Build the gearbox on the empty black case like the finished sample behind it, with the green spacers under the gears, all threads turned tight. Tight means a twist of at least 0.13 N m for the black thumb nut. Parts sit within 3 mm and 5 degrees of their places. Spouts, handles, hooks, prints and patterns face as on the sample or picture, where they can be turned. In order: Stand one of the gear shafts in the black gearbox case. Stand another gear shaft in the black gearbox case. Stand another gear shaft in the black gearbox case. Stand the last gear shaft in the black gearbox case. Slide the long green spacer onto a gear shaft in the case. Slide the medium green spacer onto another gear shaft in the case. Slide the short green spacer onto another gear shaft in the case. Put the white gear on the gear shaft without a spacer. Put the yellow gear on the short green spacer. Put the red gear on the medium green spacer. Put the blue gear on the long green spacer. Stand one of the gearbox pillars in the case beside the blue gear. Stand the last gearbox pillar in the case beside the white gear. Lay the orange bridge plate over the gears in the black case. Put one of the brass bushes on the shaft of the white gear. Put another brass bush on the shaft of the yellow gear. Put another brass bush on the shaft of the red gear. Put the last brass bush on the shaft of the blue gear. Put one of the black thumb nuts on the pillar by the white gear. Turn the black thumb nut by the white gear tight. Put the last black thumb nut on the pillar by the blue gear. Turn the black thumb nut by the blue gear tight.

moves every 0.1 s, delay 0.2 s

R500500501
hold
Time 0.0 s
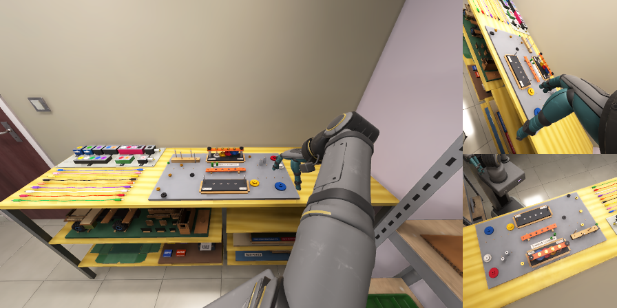C533 R541578338500600500459500591081t513490603i520589604m505590605e513554254

Ri501500500
Rm501500500
Ri502500500m502500500
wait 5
R500497501
R500490501e500491500
R500482501e500482500
R500476501e500475500
R500478501e500476500
R500485501e500484500
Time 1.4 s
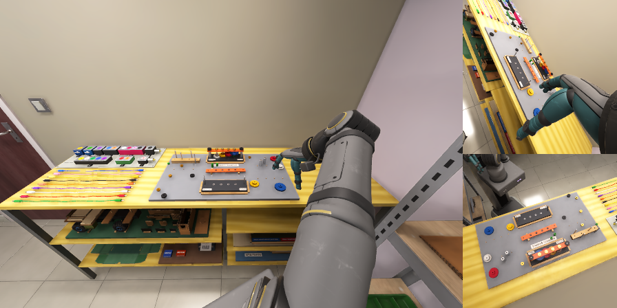C533 R541577338500600500459500591081t513490603i520589604m505590605e513553254

hold
hold
hold
B501501498
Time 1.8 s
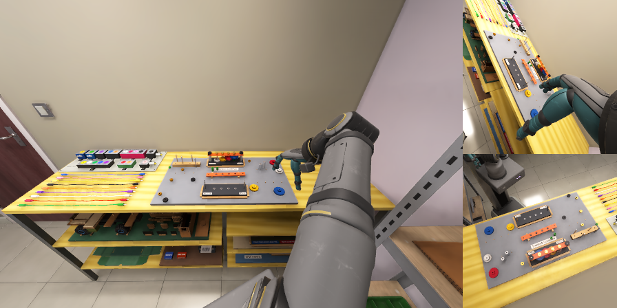C533 R541578338500600500459500591081t513490603i520589604m505590605e513554254

B506506491
B515515479
B524525466
B533533454
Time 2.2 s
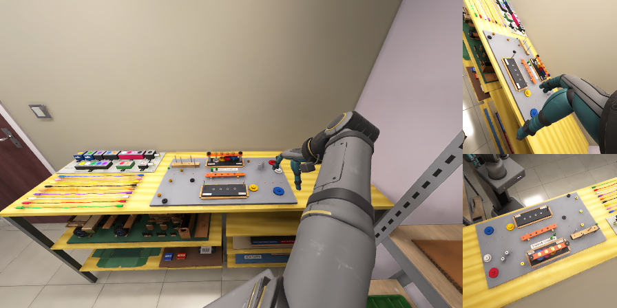C533 R541578338500600500459500591081t513490603i520589604m505590605e512554254

B540539444
B545543438
B547545434
R500500501 B547545434
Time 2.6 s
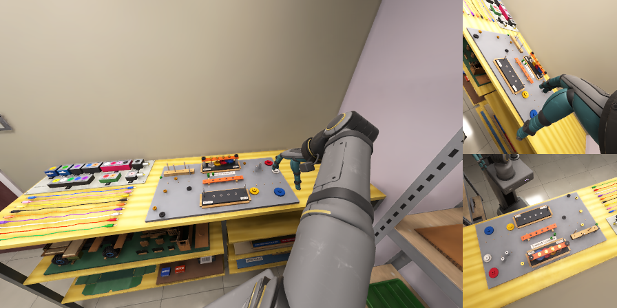C533 R541578338500600500459500591081t513490603i520589604m505590605e513554254

B545543436
B541540443
B534534451
B526526462
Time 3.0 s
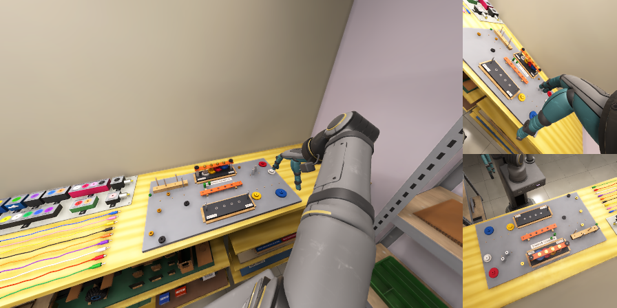C533 R541578338500600500459500591081t513490603i520589604m505590605e514554254

B517517475
B508508488
hold
hold
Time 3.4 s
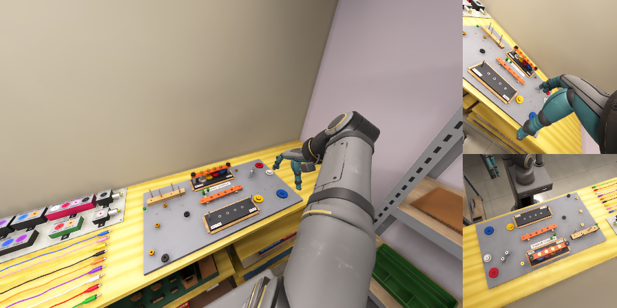C533 R542578338500600500459500591081t513490603i520589604m505590605e514554254

hold
hold
hold
hold
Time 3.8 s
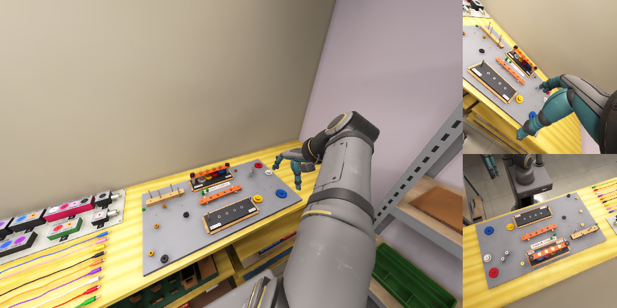C533 R541578338500600500459500591081t513490603i520589604m505590605e513554254

R492505504t500502501i500495501m500498500
R482512508t500507501i500490501m500492500
R468521514t500512501i500486501m500488500
R459527518t500512501i500488500m500488500
R452531521500499500500i500489500m500488500
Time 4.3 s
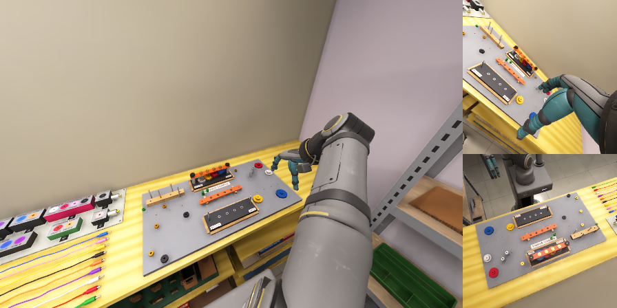C533 R536581340500600500459500591074t513495604i520579606m505583605e512555252

R449533522t500506499i500495500m500488500
R447535522t500503498i500496500m500495500
R447535522t500507499i500497500m500495500
R446535522t500502500i500496500
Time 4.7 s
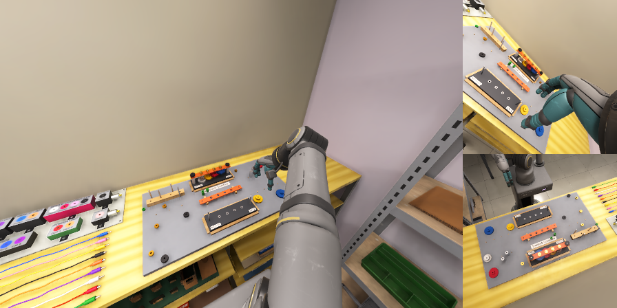C533 R519592347500600500458500591052t513505605i520570606m505569605e511555251

R447535523t501516499i499489499m500489498
R448534522500499501500t500503500i500499500m500499500
R451532521t500512498i500496499m500495499
R460526517t499497500i501505500m500504501e500495520
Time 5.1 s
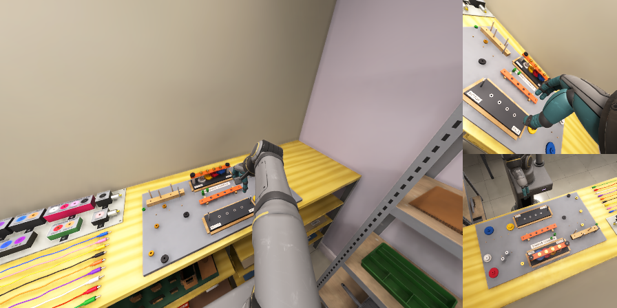C533 R503603354500600500458501591037t513514605i519562605m505563605e512554255

R470519513
R483511508
R492505504i500501500
hold
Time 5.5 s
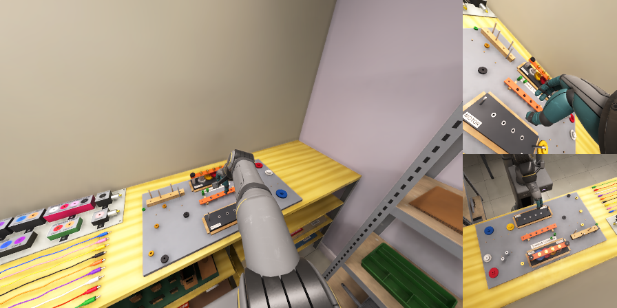C533 R490612360500600499458500591040t512514604i520566605m505566605e512553261

R500500501
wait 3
R501500502
hold
hold
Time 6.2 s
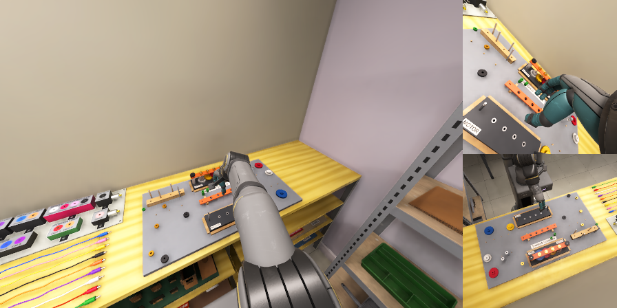C533 R489613360500600500458500591041t512513604i520566605m505566605e512552261

hold
R501500501
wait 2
R498495502t500506500i500495500m500494500
R495491503500500499500t500511500i500489500m500489500
R487493506t501506499i500498500m500497499
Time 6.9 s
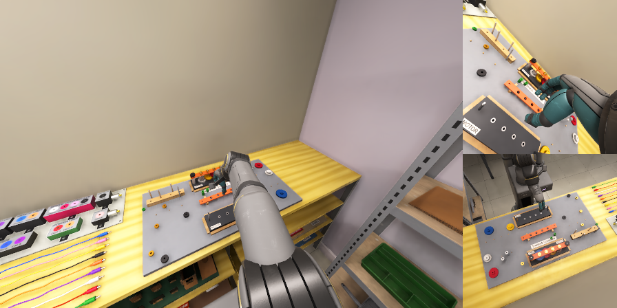C533 R489613360500600500458500591041t512513604i520566605m505566605e512552262

R479500509t502519495i499492498m500492497
R467509514t500502500i500497500m500496500
R457514518t500500501m500497501
R449517521t499496502i500498501m500499501
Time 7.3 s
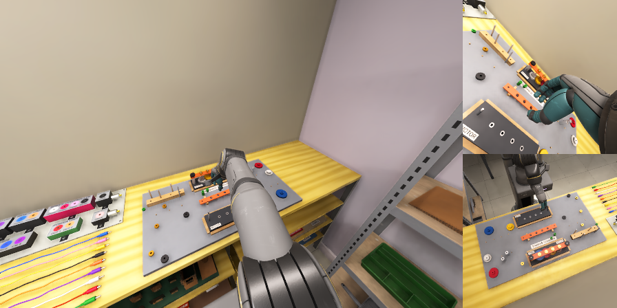C533 R484611362501600500458501591018t513527603i520558604m505557604e513552266

R445516522t501510497i499495499m500495498
R442515524501499501500t500500501i500499500m500499500
R441515525t501507498i500496499m500496499
R441518525t499494502i501501501m500502502
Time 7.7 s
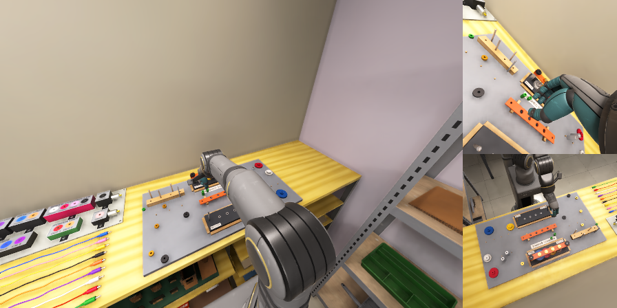C533 R468617369501600499458502591012t513529603i519554605m505553604e520552285

R443519523m500502501
R449518520
R458516517t500498500i500501500
R470513513
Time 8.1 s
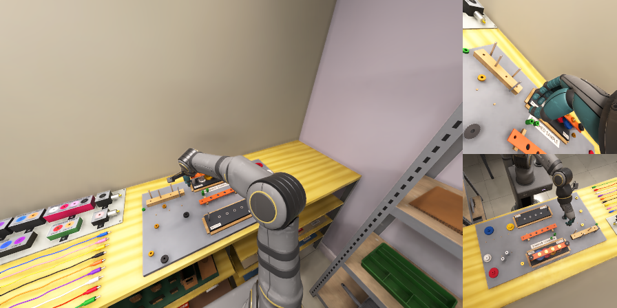C533 R448622378500600499457501590017t513525605i520554605m505554605e517560305

R480511508
R490507504
hold
hold
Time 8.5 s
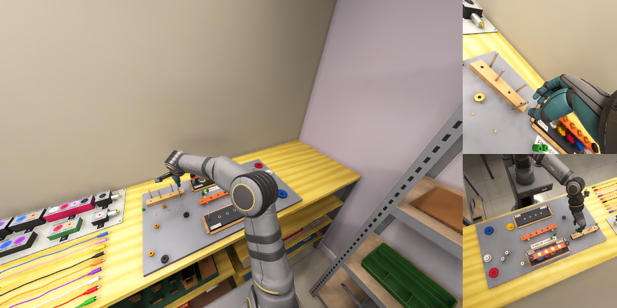C533 R437627382501600500457501590018t513524604i520555605m505555605e511566311

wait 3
R500499500
hold
hold
R499505500
R499511501
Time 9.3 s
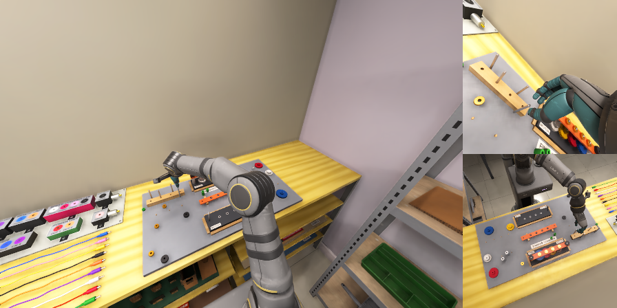C533 R436627382500600500457500590018t513524604i520555605m505555605e511566311

R499517501500500501500
R499518501
R500518500
R500516500
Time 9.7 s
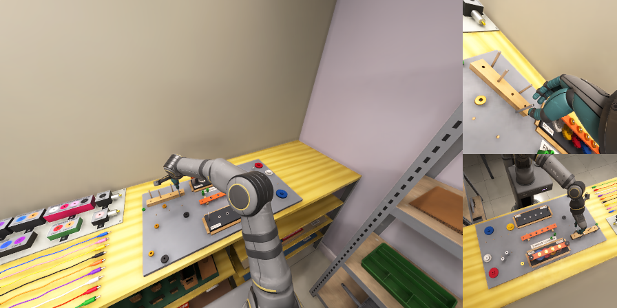C533 R436633382500600500457500590018t513524604i520555605m505555605e510567312

R501511500
hold
hold
hold
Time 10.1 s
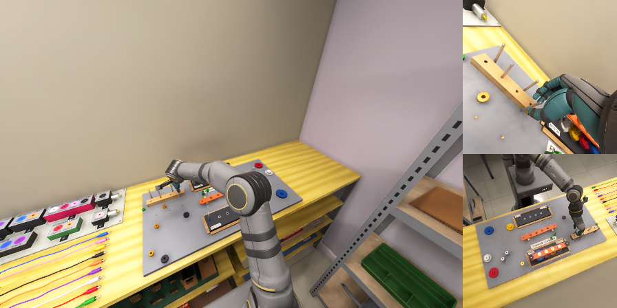C533 R436636382500600500457500590018t513524604i520555605m505555605e509567313

hold
Rt500505500i500495500m500495500
hold
Ri500495500m500494500
Rt500504500i500494500m500494500
Rt500504500i500494500m500494500
